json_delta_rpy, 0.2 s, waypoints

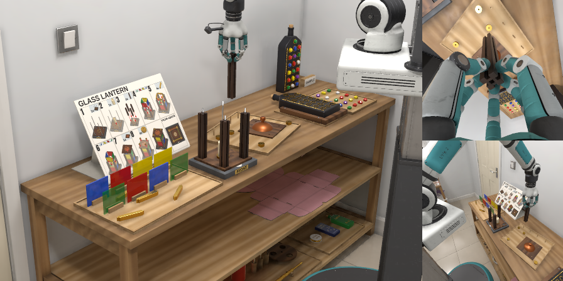R 577 -306 329, 2 -10 -100, -37 -92 9, 16, tips 0 -19 146, 16 -4 145, 6 13 144, -6 13 143, -16 -3 145. Base. Camera 100 2000 988, 22 -89 -39, -97 -24 1

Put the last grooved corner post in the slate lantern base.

{"arm": {"position": {"x": -1.9, "y": 51.4, "z": 24.0}, "rotation": {"roll": 1.0, "pitch": 0.0, "yaw": -2.0}, "grip": 0.11, "thumb": {"thumb_x": 0.0, "thumb_y": 31.8, "thumb_z": -23.2}, "index": {"index_x": -38.5, "index_y": 8.7, "index_z": -34.5}, "middle": {"middle_x": -9.6, "middle_y": -31.9, "middle_z": -25.5}, "ring": {"ring_x": 9.0, "ring_y": -31.0, "ring_z": -24.0}, "little": {"little_x": 40.0, "little_y": 5.0, "little_z": -35.0}}}
